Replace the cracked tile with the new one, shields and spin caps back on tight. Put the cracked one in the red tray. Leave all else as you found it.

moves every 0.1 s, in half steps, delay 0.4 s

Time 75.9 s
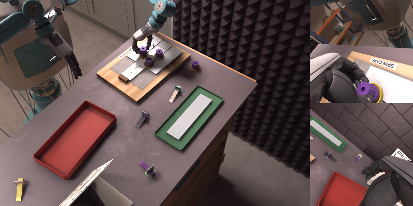C552 R412719466500600500569500427096t515488623i521606624m504606625e335692446 L475764534500600500587500549021t515471624i524436625m506435625e462712602

L502500499499404498500i498510497
L502500499500406500500t503478492m499511496
L502500499498406501500t503479493i498509497m499510496
L502500499498406501500t503480493
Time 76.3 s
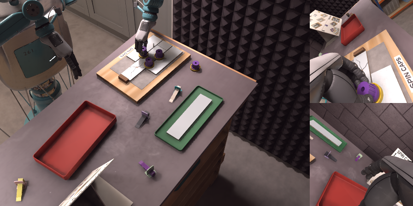C552 R412719466500600500569500427096t515488623i521606624m504606625e335692446 L475764534500600501528499596021t514471624i524436625m507434625e457716621

L502500499500404500500
L502498499500398500500
L502498499499394498500
L502498499499394498500
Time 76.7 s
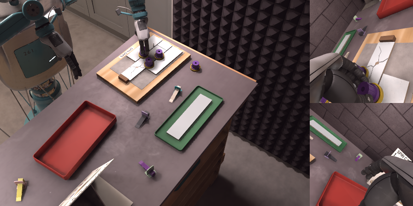C552 R412719466500600500569500427096t515488623i521606624m504606625e335692446 L475764534500600500460500592021t515471624i524436625m506435625e453719628

L502498499500394500500
L502498501500394500500e515454393
L502498501500394500500
L502498501500394500500t502478493e503472405
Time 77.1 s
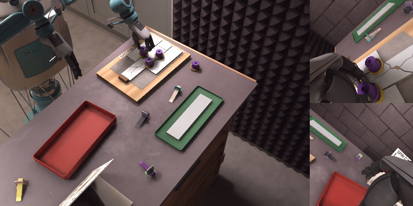C552 R412719466500600500569500427096t515488623i521606624m504606625e335692446 L475764534500600500409500541021t515471624i524435625m506435625e458713618

L501498502502394499500e497474413
L500496500502394499500e491474421
L500498500502422499500
L500498500500464500500
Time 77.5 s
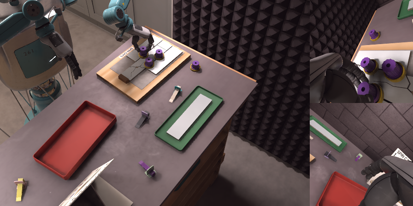C552 R412719466500600500569500427096t515488623i521606624m504606625e335692446 L475764534500600500406500465021t515472624i524436625m506435625e461704597

hold
hold
Lt501479493
L500502500t500490498i499504499m500505499
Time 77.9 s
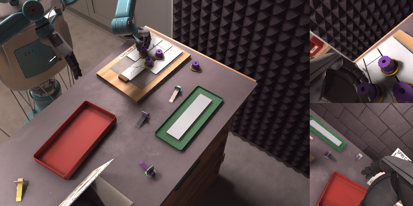C552 R412719466500600500569500427096t515488623i521606624m504606625e335692446 L475763534500600500455500411021t515471624i524436625m506435625e460700581

L500504500t501500500i500499500m500501500
L500504500t501501500m500499500
L500504500500502500500t501501500i500498500m500498500
L500508500501508498500t500501500i500498500m500498500
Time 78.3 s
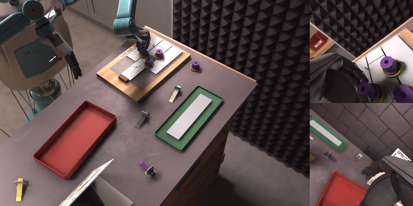C552 R412719466500600500569500427096t515488623i521606624m504606625e335692446 L475763534500600500456500410021t515471624i524436625m506435625e460700581

L500512500501516498500t500503500i500497500m500497500
L500512500502520499500t500510500i500491501m500491500
L500512500502518499500t500514500i500486501m500487500
L500512500502512499500t500511500i500489500
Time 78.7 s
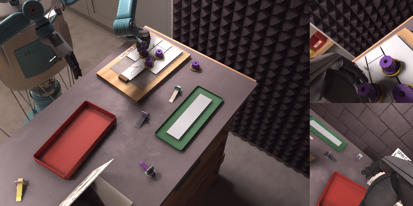C552 R412719466500600500569500427096t515488623i521606624m504606625e335692446 L475764534500600500455500411025t515474624i524434625m506433625e460701581

L500514500500506500500
L500516500
L498518501
L500516500
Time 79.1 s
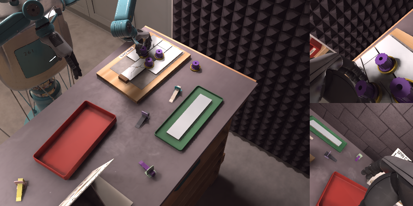C552 R412719466500600500569500427096t515488623i521606624m504606625e335692446 L475767534501600501444502417043t515482624i524425626m506424626e461701581

L500510500
hold
hold
Lt500496500i500503500m500503500
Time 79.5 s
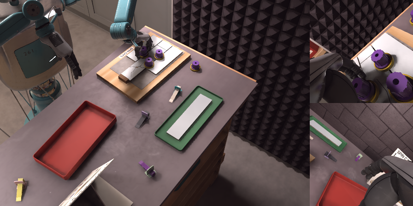C552 R412719466500600500569500427096t515488623i521606624m504606625e335692446 L475770534501600501442502419054t515488624i524419625m506419625e461703581

Lt500493500i500505500m500505500
Lt500494500i500505500m500505500
L502504501i500505500m500505500
Lt500495500i500505500m500505500
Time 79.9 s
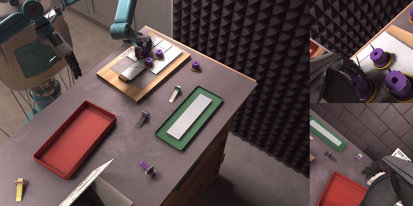C552 R412719466500600500569500427096t515488623i521606624m504606625e335692446 L475771534501600501442501419053t515487624i524419625m506419625e461703581

Li500505500m500505500
L501504502t500495500i500499500m501500500
Lt500495500i500499500
Lt500494500
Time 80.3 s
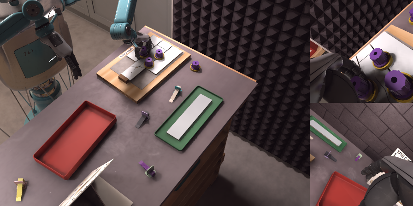C552 R412719466500600500569500427096t515488623i521606624m504606625e335692446 L475771534501600501442501419045t515485624i524425625m506425626e461703581

hold
Lt500494500
Lt500496499i500502500m499503499
Lt501491498i500504499m499505498
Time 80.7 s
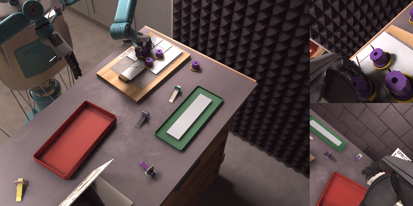C552 R412719466500600500569500427096t515488623i521606624m504606625e335692446 L475770534501600501442501419044t515484625i524425625m507425626e461703582

Lt501486498i499507499m500507498
L501500502t501485498
L501482502t501486498m500506499
L498460499502504499500
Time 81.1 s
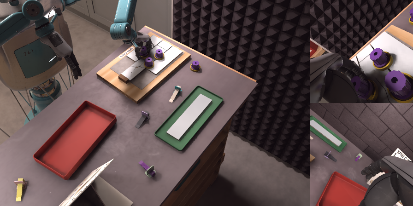C552 R412719466500600500569500427096t515488623i521606624m504606625e335692446 L475771534501600501442501419041t515482624i524426625m506426625e461703582

L481446487500518500500i499507499
L460448472500538500500m500507498e487466498
L431466452500560500500e484464482
L407488436502578499500e486474467
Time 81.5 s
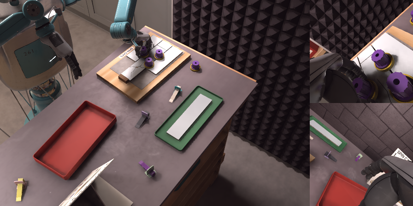C552 R412719466500600500569500427096t515488623i521606624m504606625e335692446 L475768534501600501442502419039t515481624i524426625m506426625e461703582

L397498429500586500500e486480460
L395500430501588502500e483480459
L395500430501588502500e483482457
L395500430501586502500e482486455
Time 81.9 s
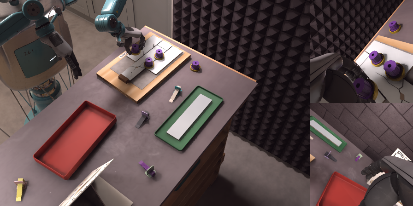C552 R412719466500600500569500427096t515488623i521606624m504606625e335692446 L464759526502600501418502443039t515481624i524426625m506426625e459696581

L397500429499586502500e483492457
L397500429499588502500e486498460
L396500427499588502500e485502458
L397504429499588502500e485508458
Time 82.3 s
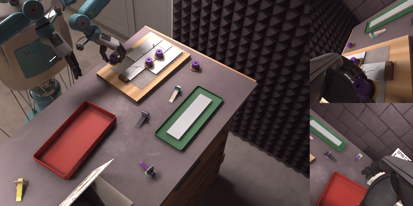C552 R412719466500600500569500427096t515488623i521606624m504606625e335692446 L441759511502600501400502505039t515481624i524427625m506426625e455692571

L402518434499588502500e495522462
L415536442499586502500e502536466
L449560463499576502500
L483578486499564502500
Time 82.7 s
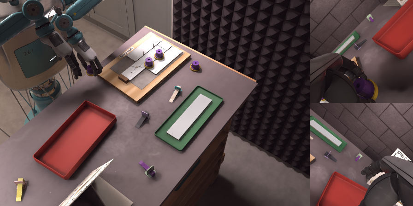C552 R412719466500600500569500427096t515488623i521606624m504606625e335692446 L419759497502600500423502564039t515481624i524427625m506426625e451691561

L501572498499538502500
L504554501
L502528499
hold
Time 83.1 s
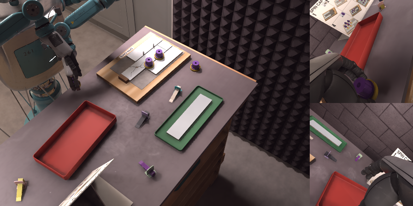C552 R412719466500600500569500427096t515488623i521606624m504606625e335692446 L404771487501600499478501597039t515481624i524427625m506426625e453701555

hold
hold
Lt500490498i500505499m500505499
L502500499t500497500i500502500m500502500
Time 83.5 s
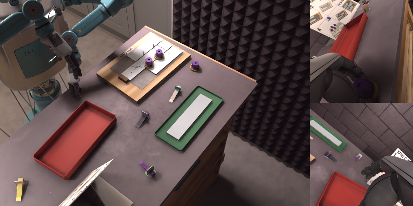C552 R412719466500600500569500427096t515488623i521606624m504606625e335692446 L404778487501600499483501599039t515481624i524427625m506427625e455706555

L502498499t500501500i500499500m500499500
L502490499t500501500i500499500m500499500
L500468500t500501500i500498500m500498500e497472509
L500444500500502500500t500502500i500497500m500498500e493456519
L507422504500516500500t500503500i500496500m500496500
L520416511500532500500m500497500
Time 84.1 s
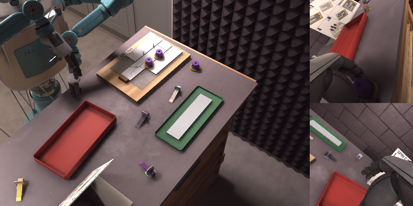C552 R412719466500600500569500427096t515488623i521606624m504606625e335692446 L404778487500600499483501599041t515482625i524426626m506426626e455706555

L552442526500544500500
L581474540500550500500
L598492548502552501500
L599498549502552499500
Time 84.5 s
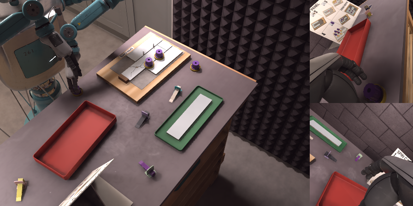C552 R412719466500600500569500427096t515488623i521606624m504606625e335692446 L405767487500600499488501599046t515484625i524423626m506423626e454699560

L599500551502556499500e519568578
L604502554502558499500t500499500
L607504555502560499500
L606502553502560499500
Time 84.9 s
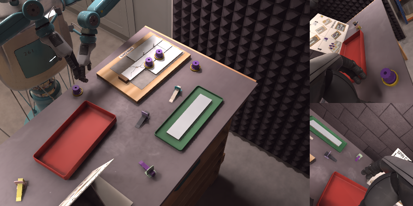C552 R412719466500600500569500427096t515488623i521606624m504606625e335692446 L423759496499600499526501596050t515486625i524421625m506421626e462705586

L606500553502560499500
L607500555501560498500e504510478
L609502555501560498500e504502459
L608502553503560497500e502496445
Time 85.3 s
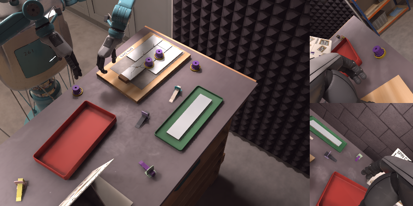C552 R412719466500600500569500427096t515488623i521606624m504606625e335692446 L442759506499600499559501581049t515485624i524421625m506421626e464715595

L604502552503558497500e500488431
L601500551503556497500
L577500539503544497500
L540502521504526499500
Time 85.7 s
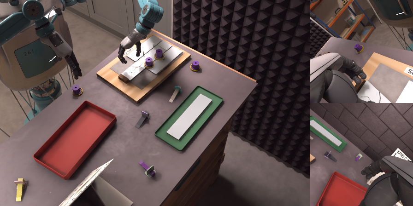C552 R412719466500600500569500427096t515488623i521606624m504606625e335692446 L466759517499600498588502548049t515485625i524421625m506421626e465718592

L519500509506514498500e491486465
L512500505506510498500e489478472
L514498506503510497500e488474474
L512504507502510499500e488474468
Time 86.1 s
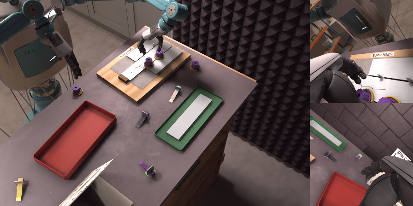C552 R412719466500600500569500427096t515488623i521606624m504606625e335692446 L486759528499600498599502512049t515485625i524421625m506421626e464717577

L511506507501508502500e488476460
L517498507499506498500e486480460
L514492506e491488476
hold
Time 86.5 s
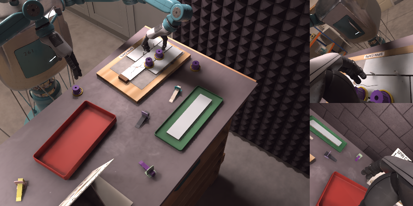C552 R412719466500600500569500427096t515488623i521606624m504606625e335692446 L490759530499600500600501503049t515485625i524421625m506421626e462714571

hold
hold
hold
L500502500t500499500i500501500m500501500
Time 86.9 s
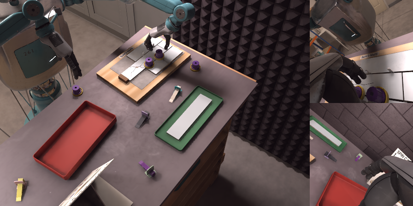C552 R412719466500600500569500427096t515488623i521606624m504606625e335692446 L493759531500600500600500499049t515485625i524421625m506421626e459710564

L500510500t500494500i500506500m500507500
L500520500t500488500i500512500m500512500
L502524499t500488500i500512500m500513500
L500524500t500490500i500506500m500506500
L500520500t500496500i500506500m500505500
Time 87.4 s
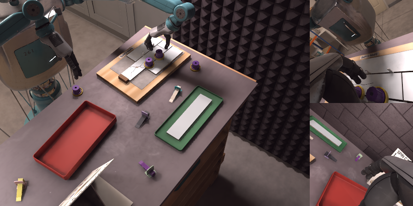C552 R412719466500600500569500427096t515488623i521606624m504606625e335692446 L493759531500600500600500499049t515485625i524421625m506421626e459710564

L500516500t500500499i500501500m500501500
L500514500t501493498i499504499m500505498e504512505
L500508500t501491498e505512509
Lt501489497i499505498m500506498
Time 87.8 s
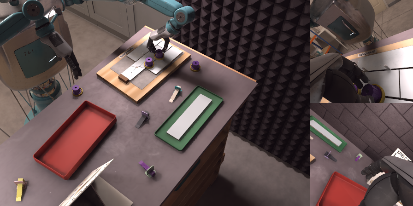C552 R412719466500600500569500427096t515488623i521606624m504606625e335692446 L493763531500600500600500499024t515473625i524433626m506434626e460712564

L500504500500496500500t501488498i499505499
L500504500500494500500t501487497
L500502500500488500500t501486497i499506499m500506498
L500504500500472500500e510500539
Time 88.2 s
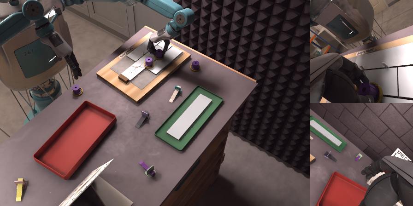C552 R412719466500600500569500427096t515488623i521606624m504606625e335692446 L493766531500600500600500499022t515473624i524436625m506436625e461714565

L500504500500450500500t502484496m499508498e517504568
L500504500500424500500t503483495i499507498m499508497e517508604
L500504500500404500500t503482495
L501504502500396500500i499508498m500509497
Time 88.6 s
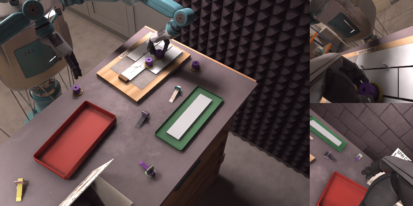C552 R412719466500600500569500427096t515488623i521606624m504606625e335692446 L493766531500600500600500504021t514472624i524436625m507436625e461713567

L502502501500394500500t503483495i499507498m500508497
L502504501500392500500t503484495
L501504502498392499500t503485496
L501504502498400499500t502485496m500508497
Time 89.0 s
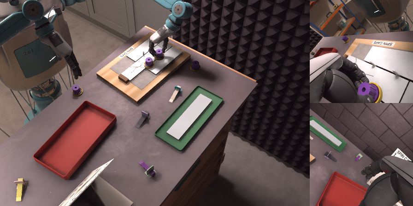C552 R412719466500600500569500427096t515488623i521606624m504606625e335692446 L493766531500600501580499560021t514472624i524437625m506436625e464713593

L500504500498408501500
L500504500498410501500i498507498
L501504502498412501500
L501504502500414500500e499514511
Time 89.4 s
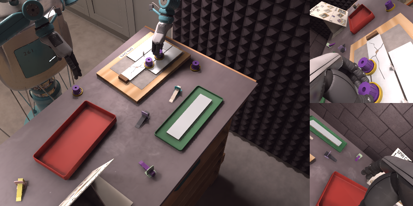C552 R412719466500600500569500427096t515488623i521606624m504606625e335692446 L493765531501600501515499599021t515472624i524436625m506436625e459714614

L501504502500410500500e508518493
L501504502500404500500
L501502502500398500500
L502502499500394500500
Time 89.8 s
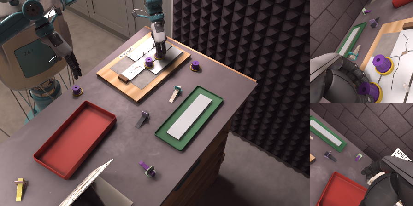C552 R412719466500600500569500427096t515488623i521606624m504606625e335692446 L493765531500600500459500591021t514472624i524436625m507436625e457715620

L502502499501392498500
L501502502501394498500
L500504500502394499500e510468401
L500502500502394499500
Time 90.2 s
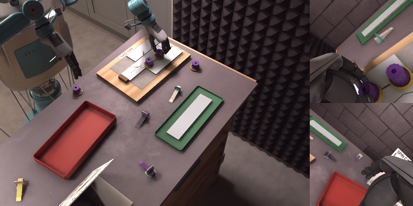C552 R412719466500600500569500427096t515488623i521606624m504606625e335692446 L493765531499600500410499544021t515472624i524436625m507436625e459715615

L501502502502394499500e502488403
L501504502502394501500e495490409
L500504500502394501500e488484412
L500502500502394499500e485492417
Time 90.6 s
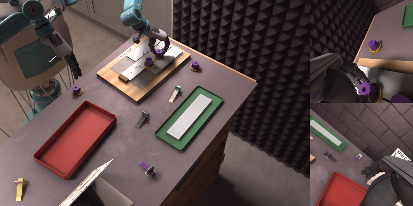C552 R412719466500600500569500427096t515488623i521606624m504606625e335692446 L493765531500600499405499468021t514472624i524436625m507436625e463709596

L500502500500394500500
L500502500500400500500e486512441
L500502500500434500500
hold
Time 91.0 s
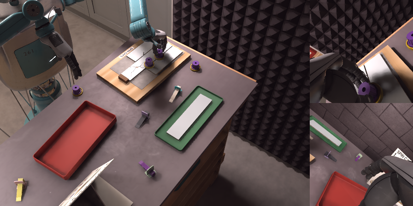C552 R412719466500600500569500427096t515488623i521606624m504606625e335692446 L493765531499600500456500410021t514472624i524436625m507436625e462706576

L500502500500496500500
hold
Lt502488497i499505498m499506498
L500502500500504500500t501495499i500502499m500502499
